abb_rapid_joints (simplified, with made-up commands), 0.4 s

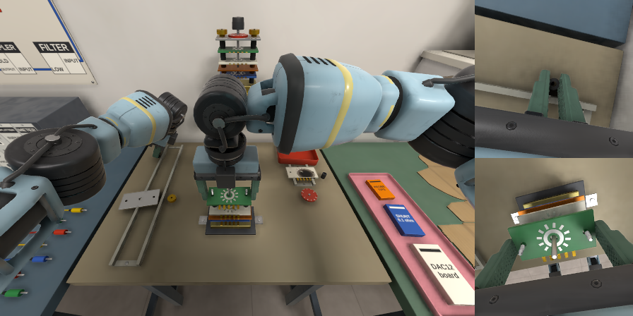R joints 134 11 -93 99 -78 89 88, 442 19 125, 0 -1 -100, 0 -100 1, 97. L joints 119 9 -107 30 -103 91 112, 701 304 21, -1 50 -87, 100 1 0, 12. Torso joints 347. Base. Head 0 43. Camera 217 0 443, 73 0 -68, 0 -100 0
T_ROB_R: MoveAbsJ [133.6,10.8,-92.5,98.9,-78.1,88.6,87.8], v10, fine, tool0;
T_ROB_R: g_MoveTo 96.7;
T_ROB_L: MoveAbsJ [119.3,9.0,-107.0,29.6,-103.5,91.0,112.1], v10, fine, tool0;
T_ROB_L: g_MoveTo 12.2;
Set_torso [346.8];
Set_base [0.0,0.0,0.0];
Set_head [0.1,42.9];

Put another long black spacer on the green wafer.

T_ROB_R: MoveAbsJ [132.1,10.8,-93.8,99.5,-79.9,87.1,88.2], v50, fine, tool0;
T_ROB_R: g_MoveTo 86.7;
T_ROB_L: MoveAbsJ [119.2,8.8,-107.0,29.3,-103.5,90.9,112.0], v10, fine, tool0;
T_ROB_L: g_MoveTo 0.0;
